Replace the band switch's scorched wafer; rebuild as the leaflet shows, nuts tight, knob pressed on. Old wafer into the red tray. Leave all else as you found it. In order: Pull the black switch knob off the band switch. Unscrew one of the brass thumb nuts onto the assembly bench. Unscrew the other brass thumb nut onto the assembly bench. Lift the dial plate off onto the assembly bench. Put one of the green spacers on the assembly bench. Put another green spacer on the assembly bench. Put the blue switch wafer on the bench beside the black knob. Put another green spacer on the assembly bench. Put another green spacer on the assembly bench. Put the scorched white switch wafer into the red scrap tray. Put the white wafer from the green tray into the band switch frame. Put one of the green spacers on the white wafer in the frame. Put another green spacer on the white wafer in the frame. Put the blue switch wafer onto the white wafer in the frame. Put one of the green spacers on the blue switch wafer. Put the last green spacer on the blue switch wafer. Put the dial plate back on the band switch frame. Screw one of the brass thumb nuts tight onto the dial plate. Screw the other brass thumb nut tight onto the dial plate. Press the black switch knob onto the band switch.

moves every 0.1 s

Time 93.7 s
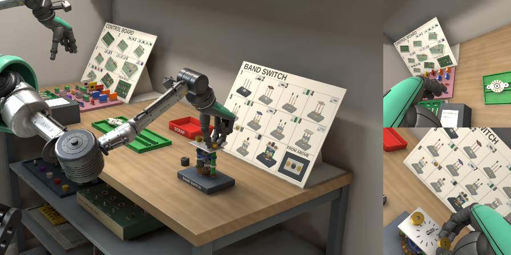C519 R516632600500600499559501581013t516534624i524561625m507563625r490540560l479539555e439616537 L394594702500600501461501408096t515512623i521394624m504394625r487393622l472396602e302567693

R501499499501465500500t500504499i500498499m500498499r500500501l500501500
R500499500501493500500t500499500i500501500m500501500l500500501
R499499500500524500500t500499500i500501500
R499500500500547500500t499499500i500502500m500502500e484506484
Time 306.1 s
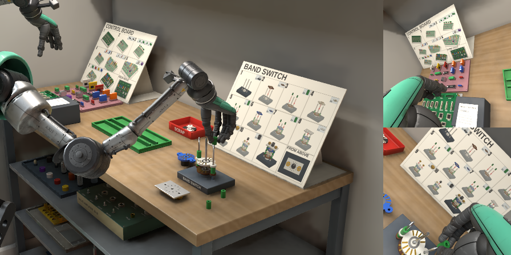C519 R516629600500600500568500573004t516536624i521555626m504555626r487549622l473550609e436629563 L380594714500600501468501405096t515512623i521394624m504394625r487393622l472396602e289567698

R500501500
R500501500
R500502500
R500500500
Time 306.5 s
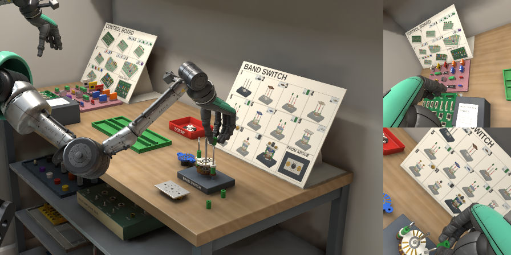C519 R516630600500600500568500573004t516536624i521555626m504554626r487549622l473550609e436629563 L380594714500600501468501405096t515512623i521394624m504394625r487393622l472396602e289567698

hold
hold
hold
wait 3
R500500500500499500500
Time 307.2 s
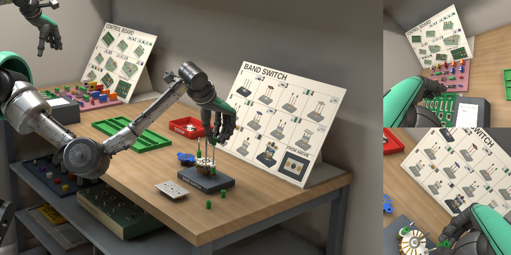C519 R516629600500600500568500573004t516536624i521555626m504554626r487549622l473550609e436629563 L380594714500600501468501405096t515512623i521394624m504394625r487393622l472396602e289567698

hold
R500501499501499499500t499507497
hold
R500501500500500500500
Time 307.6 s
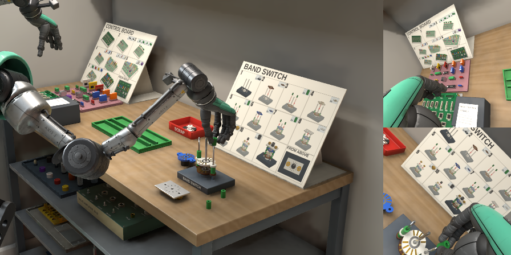C519 R516630600501600501567499574004t516536624i521555626m504554626r487549622l473550609e436630563 L380594714500600501468501405096t515512623i521394624m504394625r487393622l472396602e289567698

R500501500
hold
R500501500
R500501500
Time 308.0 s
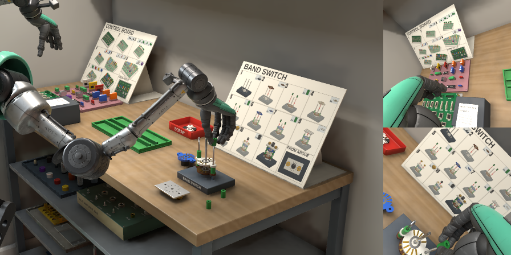C519 R516630600500600500567500574004t516536624i521555626m504554626r487549622l473550609e436630563 L380594714500600501468501405096t515512623i521394624m504394625r487393622l472396602e289567698

R500502500
hold
hold
R500501499
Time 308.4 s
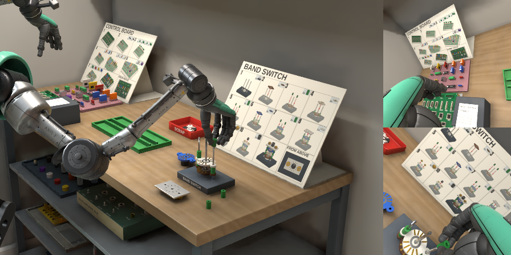C519 R516631600500600500567500574004t516536624i521555626m504554626r487549622l473550609e436630563 L380594714500600501468501405096t515512623i521394624m504394625r487393622l472396602e289567698

hold
hold
R500501500
hold
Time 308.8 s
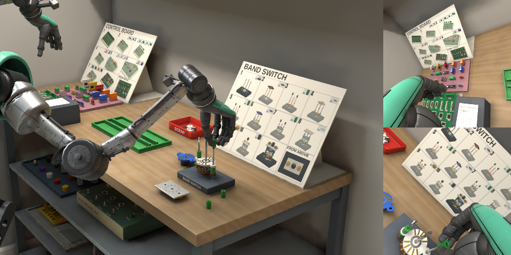C519 R516631600500600500567500574004t516536624i521555626m504554626r487549622l473550609e436630563 L380594714500600501468501405096t515512623i521394624m504394625r487393622l472396602e289567698

hold
hold
R500505500t498507498
R500511500
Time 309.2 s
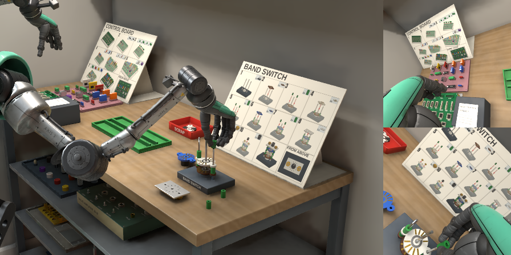C519 R516632600500600500567500574004t516536624i521555626m504554626r487549622l473550609e435631562 L380594714500600501468501405096t515512623i521394624m504394625r487393622l472396602e289567698

R500517500
R501520500t499509498i500495498
R501521500t499508498i500496498m500497499
R500520499
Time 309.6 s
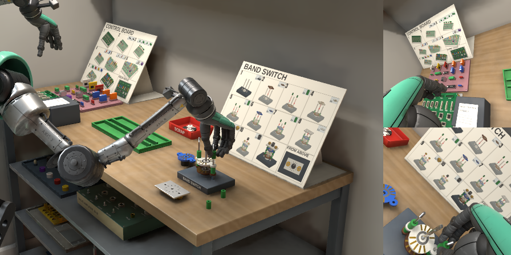C519 R516641600500600500567500574004t515535624i521554625m504554626r487549622l473550609e433634562 L380594714500600501468501405096t515512623i521394624m504394625r487393622l472396602e289567698

R500516499t499510497
R500511500t499508498i500497499
R501506500
hold
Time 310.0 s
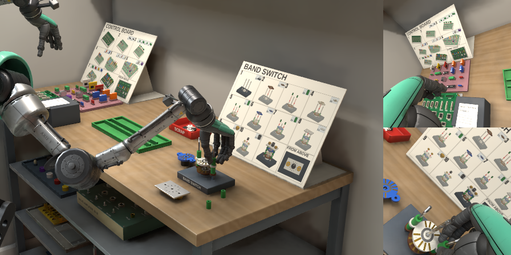C519 R516645600500600500567500574004t515535624i522555625m504554626r487549622l473550609e431636562 L380594714500600501468501405096t515512623i521394624m504394625r487393622l472396602e289567698

hold
Rt499509497i499496499
Rt500507498i499497499
Rt500502500i500499500m500499500
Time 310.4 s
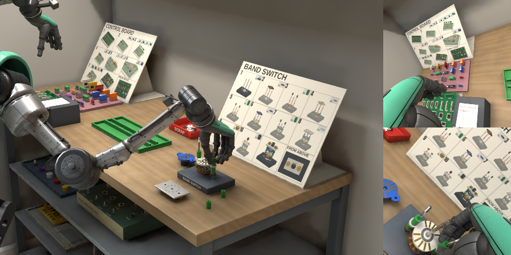C519 R516645600500600500567500574004t515536624i521555625m504554626r487549622l473550609e431636562 L380594714500600501468501405096t515512623i521394624m504394625r487393622l472396602e289567698

Rt500499500i500501500m500501500r500501500l500501500
Rt500499500i501501500m500502500r500502500l500502500
R500500500t499498500i500502500m500503500r500503500l500503500
Rt499498500i500503500m500503500r500503500l500503500
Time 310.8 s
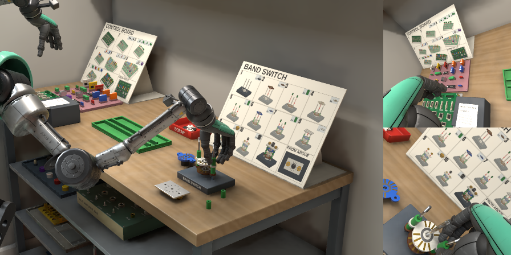C519 R516645600500600500567500574008t516533625i522556625m504556626r487551622l473553609e431636562 L380594714500600501468501405096t515512623i521394624m504394625r487393622l472396602e289567698

Rt499496500i500505500m500506500r500506500l499506500
Rm500506500r500509499l500509500
Rt500500499i500503500r500509500
Ri499502500r500507500l500507500
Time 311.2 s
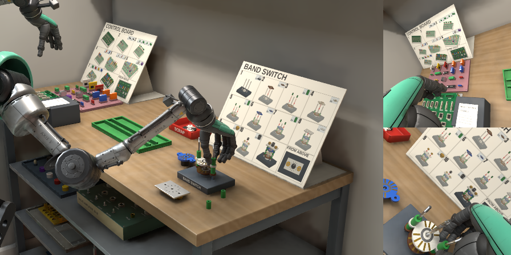C519 R516645600500600500567500574016t515531624i522561625m504562626r487560621l472561609e431636562 L380594714500600501468501405096t515512623i521394624m504394625r487393622l472396602e289567698

R500498500t500500499i499502500r500505500l500505500
R500489500t500498500i499503500m500502499r500504500l500505500
R500478500i500503500
R499469500
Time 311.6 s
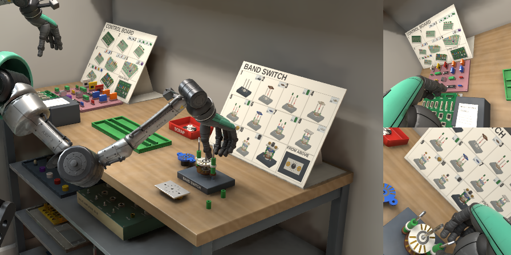C519 R516639600500600500567500574019t515530624i521564625m504564625r487565622l472567609e432635562 L380594714500600501468501405096t515512623i521394624m504394625r487393622l472396602e289567698

R499465501t500497500i500503500m500503500r500503500l500503500
R497465505t500492500i500508500m500508500r500508500l500508500
R493470513500501500500t500487500i500513500m500513500r500512500l500512500
R485484529500503500500t500483500i500516500m500517500r501513500l500516500
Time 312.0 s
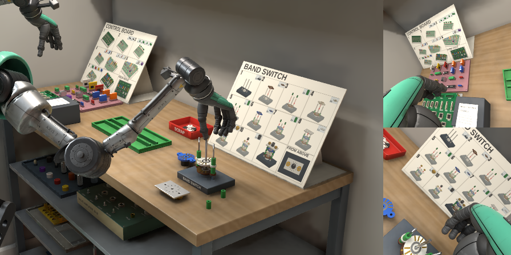C519 R515627603501600500568499574033t515523624i521571625m504571625r487572622l472574609e437629563 L380594714500600501468501405096t515512623i521394624m504394625r487393622l472396602e289567698

R478497544500505500500t500485500i500514500m500514500r500514500l500514500
R473505553500505501500e497506501
R472507554501505501500
R474514551501506501500r500502500
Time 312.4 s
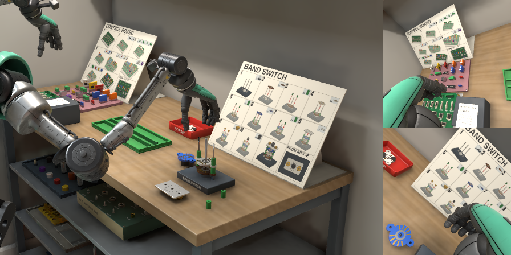C519 R503627626500600500574500568062t515508624i521585625m503585625r487585622l472588609e436631565 L380594714500600501468501405096t515512623i521394624m504394625r487393622l472396602e289567698

R477522545501506500500
R483532532500505500500
R490538518500503500500
R496534507501502501500
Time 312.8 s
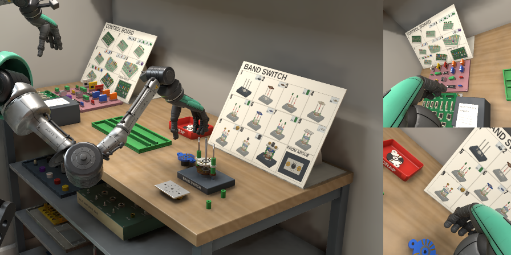C519 R497641637500600500578500563062t515508624i521585625m504585625r487586622l472588609e434635565 L380594714500600501468501405096t515512623i521394624m504394625r487393622l472396602e289567698

R499525501
R500513499
hold
hold
R500499500
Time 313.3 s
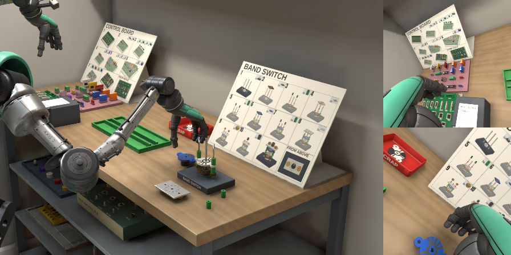C519 R497646638500600500578500562062t515508624i521585625m504585625r487586622l472588609e431638564 L380594714500600501468501405096t515512623i521394624m504394625r487393622l472396602e289567698

R500501500
R501507500
R501515499
R500522499e492504495
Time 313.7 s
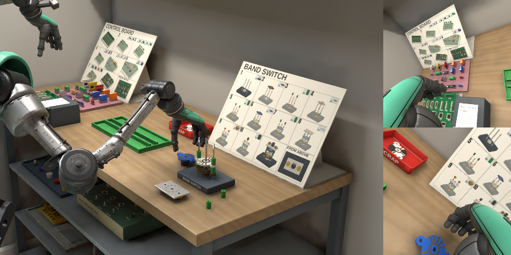C519 R498650637500600500578500562062t515508624i521585625m504585625r487586622l472588609e430639564 L380594714500600501468501405096t515512623i521394624m504394625r487393622l472396602e289567698

R500524500
R500520500
R500514500
R500507500
